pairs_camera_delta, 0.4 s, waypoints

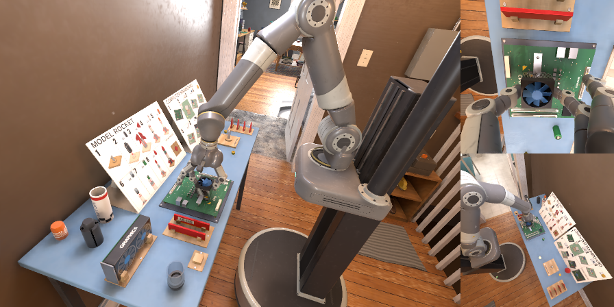R -98 115 864, -13 82 55, -96 -25 14, 52, tips 0 -39 176, 30 94 176, 0 36 178, -30 94 176. Base. Camera 672, 11 -83 -55

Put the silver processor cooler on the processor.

position x=+0 y=+7 z=+4 rotation rx=-0.3 ry=-0.2 rz=+0.3 grip=-14 thumb thumb_x=+0 thumb_y=+19 thumb_z=-5 index index_x=+0 index_y=+0 index_z=+0 middle middle_x=+0 middle_y=-28 middle_z=-9 ring ring_x=+0 ring_y=+0 ring_z=+0 | base forward=+0 left=+0 turn_left=+0.0
